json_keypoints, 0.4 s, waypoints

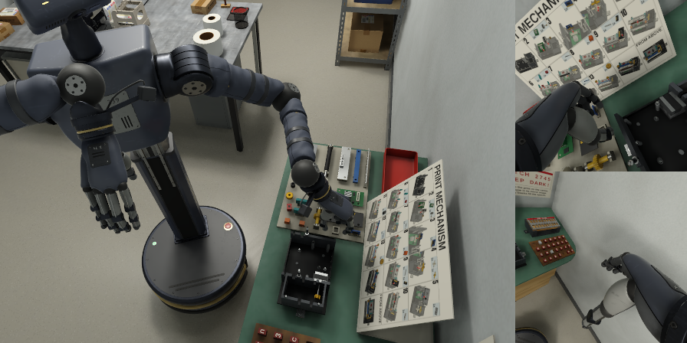R 434 74 476, 0 0 -100, 100 0 0, 96, tips 15 -12 123, 21 106 124, 4 106 125, -13 107 122, -28 104 102. L 412 530 99, 9 -6 -99, -46 -89 1, 26, tips 15 -18 125, 15 -74 125, 6 -43 74, -10 -40 66, -22 -39 59. Base. Camera 861 269 1020, -61 7 -79, 22 97 -8
{"right": {"points": [434.5, 73.5, 596.2, 376.4, 73.5, 476.3, 492.4, 73.5, 476.1], "thumb": [14.9, -12.1, 123.1], "index": [21.1, 105.7, 124.2], "middle": [3.9, 106.3, 125.3], "ring": [-12.5, 106.7, 121.6], "little": [-28.2, 104.4, 102.2]}, "left": {"points": [400.7, 537.8, 218.5, 401.3, 510.0, 99.5, 422.7, 550.7, 99.0], "thumb": [15.1, -17.6, 124.6], "index": [15.0, -73.9, 125.4], "middle": [6.3, -43.4, 74.0], "ring": [-10.0, -40.4, 65.9], "little": [-21.8, -39.4, 59.1]}, "base": [0.0, 0.0, 0.000]}

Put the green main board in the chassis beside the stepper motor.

{"right": {"points": [434.5, 73.3, 596.2, 376.5, 73.3, 476.3, 492.5, 73.3, 476.2], "thumb": [14.9, -12.0, 123.1]}, "left": {"points": [337.3, 583.1, 211.2, 336.4, 566.2, 91.5, 350.3, 592.7, 91.4], "thumb": [16.1, -32.9, 121.9], "index": [16.6, -58.7, 122.9], "middle": [6.3, -43.3, 72.0], "ring": [-9.9, -40.4, 63.9], "little": [-21.3, -39.4, 58.2]}}
